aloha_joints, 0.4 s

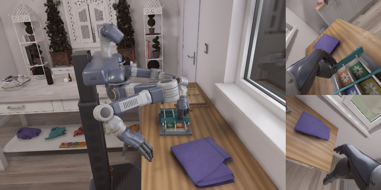R joints 45 101 89 111 -75 -115 -135, 140 -527 202, 0 0 -100, 96 -27 0, 96, tips 15 -12 123, 21 106 124, 4 106 125, -13 107 122, -28 104 102. L joints 4 76 -81 69 98 -66 -43, 453 -128 112, 0 3 -100, 20 98 3, 1, tips 15 -39 124, 23 -55 125, 6 -54 125, -10 -43 56, -22 -42 51. Torso joints 533. Base. Camera 113 -1178 755, 10 91 -40, 99 -13 -5
[0.074, 1.334, -1.411, 1.197, 1.703, -1.155, -0.747, 0.01, 0.015, -0.039, 0.124, 0.023, -0.055, 0.125, 0.006, -0.054, 0.125, -0.010, -0.043, 0.056, -0.022, -0.042, 0.051, 0.779, 1.757, 1.556, 1.936, -1.308, -2.005, -2.354, 1.00, 0.015, -0.012, 0.123, 0.021, 0.106, 0.124, 0.004, 0.106, 0.125, -0.013, 0.107, 0.122, -0.028, 0.104, 0.102, 0.533, 0.000, 0.000, 0.000]

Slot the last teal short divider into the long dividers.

[0.092, 1.299, -1.397, 1.192, 1.719, -1.147, -0.824, 0.00, 0.015, -0.058, 0.117, 0.021, -0.045, 0.121, 0.005, -0.043, 0.119, -0.010, -0.042, 0.056, -0.022, -0.042, 0.051, 0.779, 1.757, 1.556, 1.936, -1.308, -2.005, -2.354, 1.00, 0.015, -0.012, 0.123, 0.021, 0.106, 0.124, 0.004, 0.106, 0.125, -0.013, 0.107, 0.122, -0.028, 0.104, 0.102, 0.533, 0.000, 0.000, 0.000]
